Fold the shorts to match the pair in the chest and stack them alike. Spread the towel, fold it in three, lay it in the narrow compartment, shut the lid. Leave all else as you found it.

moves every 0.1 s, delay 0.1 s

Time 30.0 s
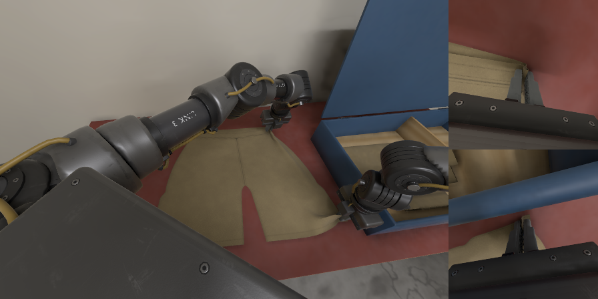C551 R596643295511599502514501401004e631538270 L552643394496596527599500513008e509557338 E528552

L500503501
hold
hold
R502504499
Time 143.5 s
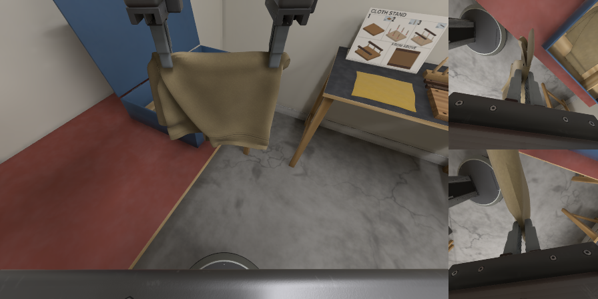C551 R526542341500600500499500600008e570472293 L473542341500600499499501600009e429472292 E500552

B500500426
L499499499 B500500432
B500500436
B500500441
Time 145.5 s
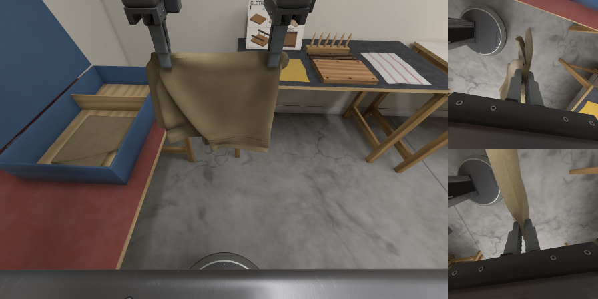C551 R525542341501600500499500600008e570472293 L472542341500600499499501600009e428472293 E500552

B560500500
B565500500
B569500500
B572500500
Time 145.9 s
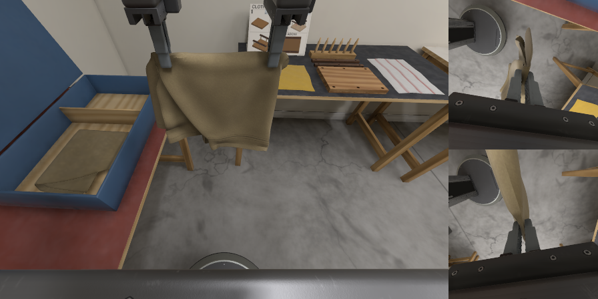C551 R525542341501600500499500600008e569472293 L472542341500600499499501600009e428472292 E500552

B575500500
B576500501
B577500501
B577500501
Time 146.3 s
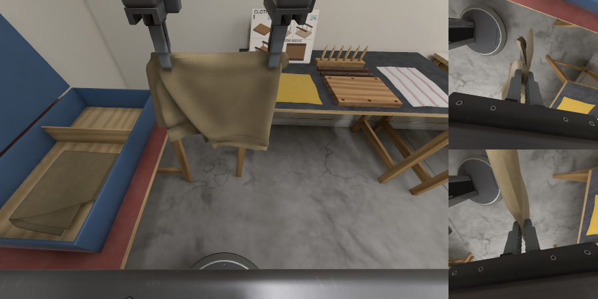C551 R525542341501600500499500600008e569472293 L472542341500600499499501600009e428472292 E500552

B575500500
B573500500
B572500500
B568500500
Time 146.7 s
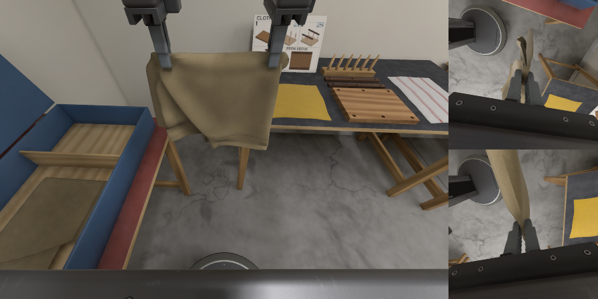C551 R525542341501600500499500600008e569472293 L472542341500600499499501600009e428472292 E500552

B563500500
B558500501
B552500501
L500498497501499500500 B546500500
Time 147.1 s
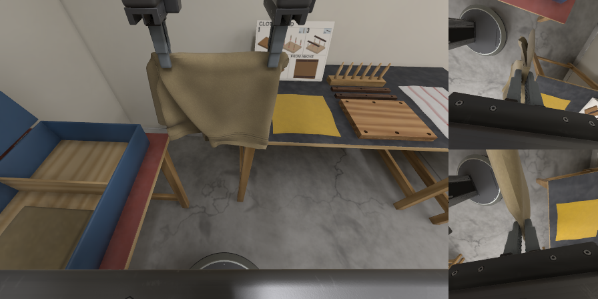C552 R525542341501600500499500600008e569472292 L472542341500600499499501600009e428472292 E500552

B539500500
B533500500
B526500500
B517500500
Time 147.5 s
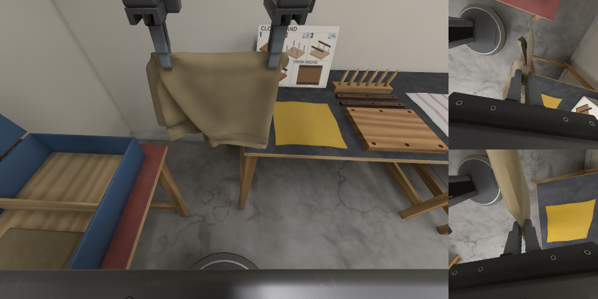C552 R525542341501600500499500600008e569472292 L472542341500600499498501600009e428472292 E500552

B509500500
B503500502
B500500506
B500500514
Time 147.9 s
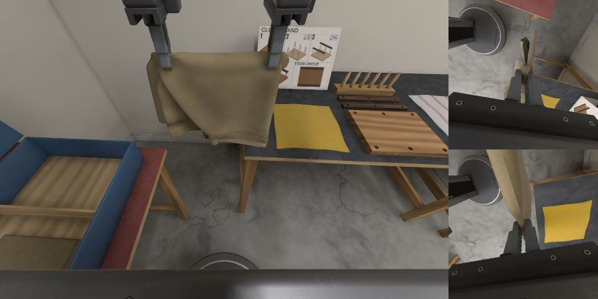C551 R525542341501600500499500600008e569472293 L472542341500600500499500600009e428472292 E500552

B500500522
L498500501 B500500530
R498500501 B500500536
L498499498 B500500543
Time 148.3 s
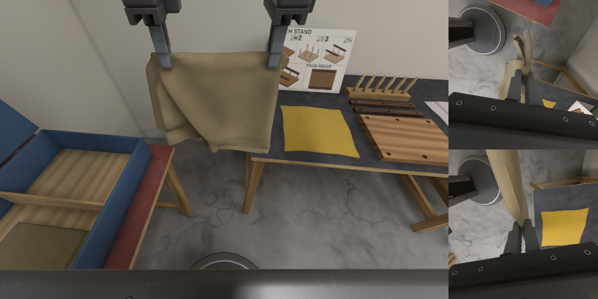C551 R525542341501600500499500600008e569472292 L472542341500600499499501600009e428472292 E500552

B500500549
B500500556
B500500561
R499500500 L499500500 B500500567
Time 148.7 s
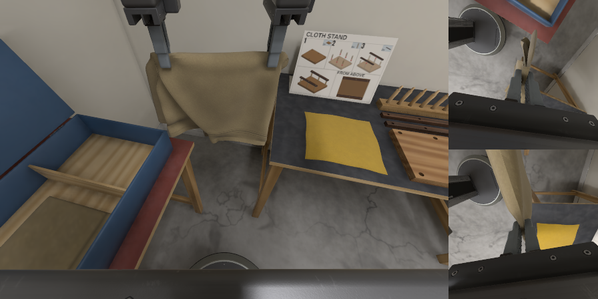C551 R525542341501600500499500600008e569472293 L472542340500600500499500600009e427472292 E500552

B500500572
L498499499 B500500576
B500500580
R499499499500499500500 B500500583
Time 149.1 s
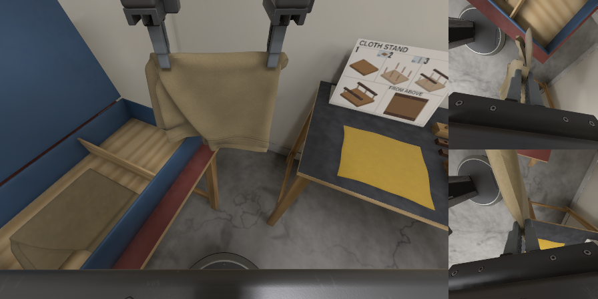C551 R525542341501600500499500600008e569472293 L472542340500600500499500600008e427472292 E500552

B500500585
B500500588
B500500589
B500500591
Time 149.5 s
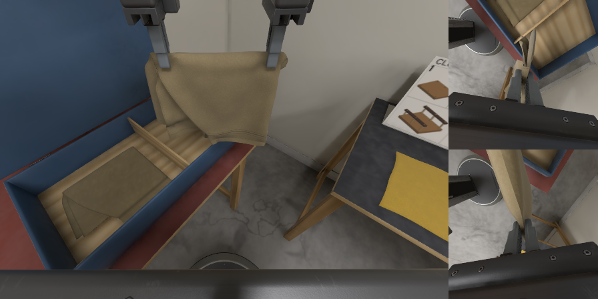C551 R525542341501600500499500600008e569472293 L472542340500600500499500600008e427472292 E500552

B500500590
B500500590
B500500588
B500500587
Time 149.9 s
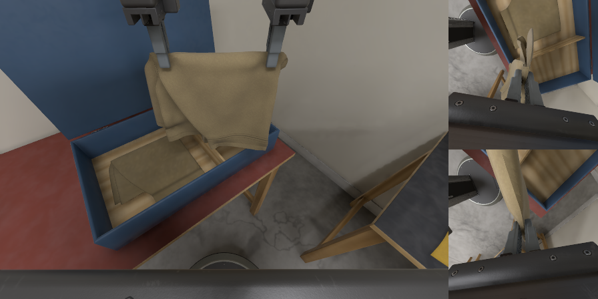C551 R525542341501600500499500600008e569472293 L472542340500600500499500600008e427472292 E500552

B500500583
B500500581
R501499499 B500500577
B500500571
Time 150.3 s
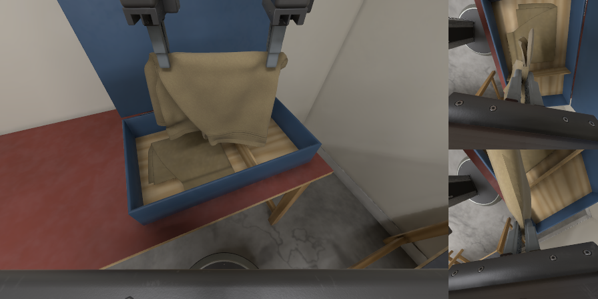C551 R525542341501600500499500600008e569472293 L472542340500600500499500600008e427472292 E500552

B500500568
B500500563
B500500557
B500500550
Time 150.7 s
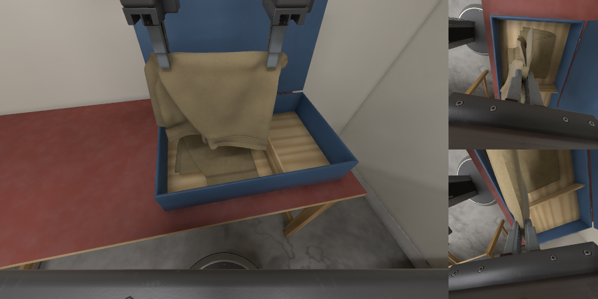C551 R525542341501600500499500600008e569472293 L472542340500600500499500600008e427472292 E500552

B500500544
R502500499 L502499499 B500500537
B500500529
B500500522
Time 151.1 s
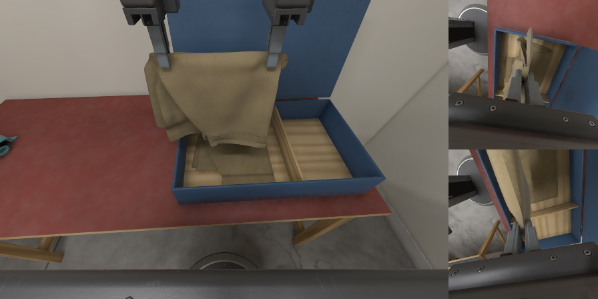C551 R525542341501600500499500600008e569472293 L472542340500600500499500600008e428472292 E500552

L501500500 B500500515
R502499500
R502499500500501500500 L501500500
L501499500
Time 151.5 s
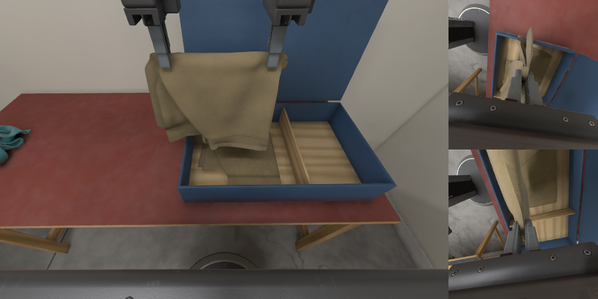C551 R525542341501600500499500600008e570472293 L472542341500600500499500600008e428472292 E500552

hold
hold
hold
hold
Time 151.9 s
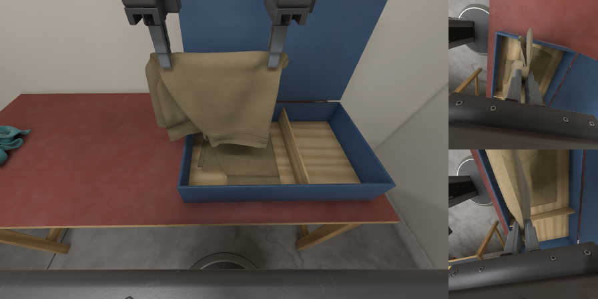C551 R526542341501600500500500600008e570472293 L472542341500600500499500600008e428472292 E500552

hold
hold
hold
hold
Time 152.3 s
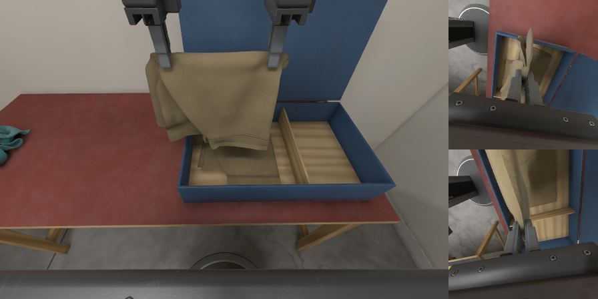C551 R526542341501600500500500600008e569472293 L472542341500600500499500600008e428472292 E500552

hold
hold
hold
hold
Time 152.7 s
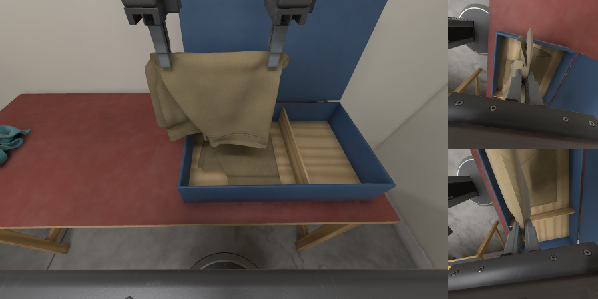C551 R526542341501600500500500600008e570472293 L472542341500600500499500600008e428472292 E500552

hold
hold
hold
hold
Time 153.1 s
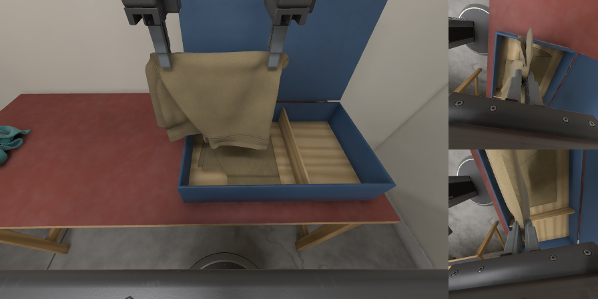C551 R526542341501600500500500600008e570472293 L472542341500600500499500600008e428472292 E500552

hold
hold
hold
hold
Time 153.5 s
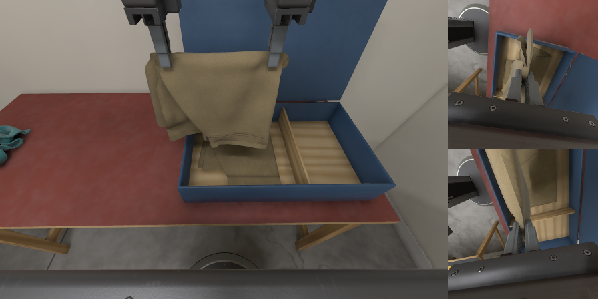C551 R526542341501600500500500600008e570472293 L472542341500600500499500600008e428472292 E500552

hold
hold
hold
hold
hold
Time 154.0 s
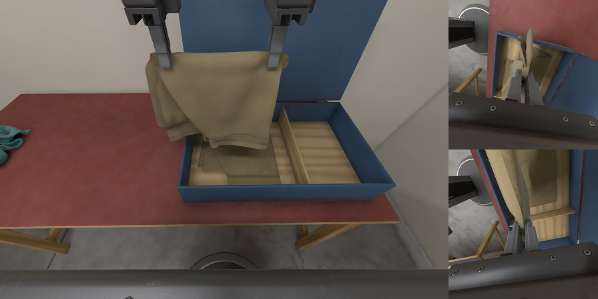C551 R526542341501600500500500600008e570472293 L472542341500600500499500600008e428472292 E500552

hold
hold
hold
hold
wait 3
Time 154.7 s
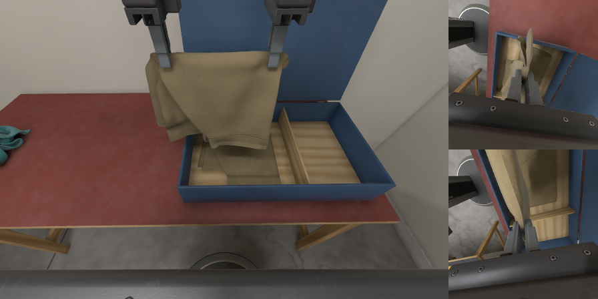C551 R526542341501600500500500600008e570472293 L472542341500600500499500600008e428472292 E500552

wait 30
R501500499 L501499499
R507500497 L507500497
R514500494 L514501494
R522501490 L522502491
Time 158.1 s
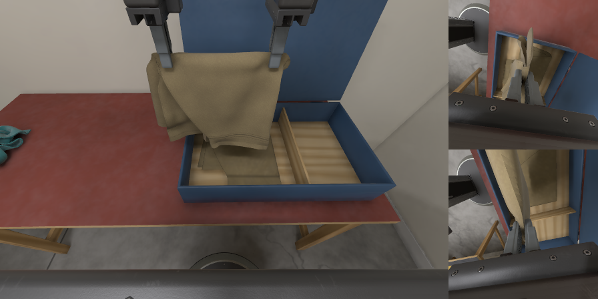C551 R528542340501600500500500600008e573472292 L474542340500600500499500600008e429472292 E500552

R527504488 L527503488
R527506487500499501500 L527506488
R524508488 L524508488
R519509489500499500500 L518510490
